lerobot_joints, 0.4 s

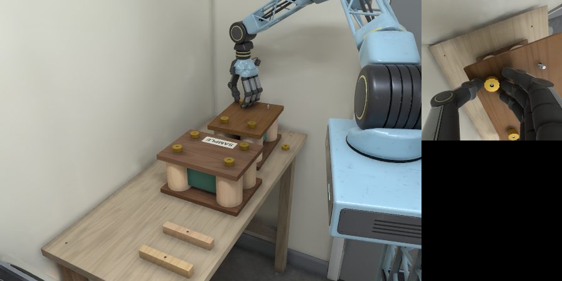R joints 84 63 47 80 -49 59 -172, 481 -666 174, -1 1 -100, -82 58 1, 40, tips 0 -32 176, 30 30 178, 0 31 178, -30 30 178. Torso joints 624. Base. Camera 245 782 754, 23 -86 -47, -97 -24 -3
{"j1.pos": 84.4, "j2.pos": 62.6, "j3.pos": 46.6, "j4.pos": 80.1, "j5.pos": -48.9, "j6.pos": 59.1, "j7.pos": -172.2, "grip.pos": 26, "thumb_x.pos": 0.0, "thumb_y.pos": -32.4, "thumb_z.pos": 176.0, "index_x.pos": 30.3, "index_y.pos": 29.6, "index_z.pos": 178.1, "middle_x.pos": 0.0, "middle_y.pos": 30.5, "middle_z.pos": 178.0, "ring_x.pos": -30.3, "ring_y.pos": 29.6, "ring_z.pos": 177.8, "t1.pos": 624.0, "forward.pos": 0.0, "left.pos": 0.0, "turn_left.pos": 0.0}

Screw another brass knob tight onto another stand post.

{"j1.pos": 84.4, "j2.pos": 62.6, "j3.pos": 46.5, "j4.pos": 80.1, "j5.pos": -48.8, "j6.pos": 59.1, "j7.pos": -171.8, "grip.pos": 25, "thumb_x.pos": 0.0, "thumb_y.pos": -30.9, "thumb_z.pos": 176.1, "index_x.pos": 30.3, "index_y.pos": 28.1, "index_z.pos": 178.1, "middle_x.pos": 0.0, "middle_y.pos": 28.9, "middle_z.pos": 177.9, "ring_x.pos": -30.3, "ring_y.pos": 29.2, "ring_z.pos": 177.4, "t1.pos": 624.0, "forward.pos": 0.0, "left.pos": 0.0, "turn_left.pos": 0.0}
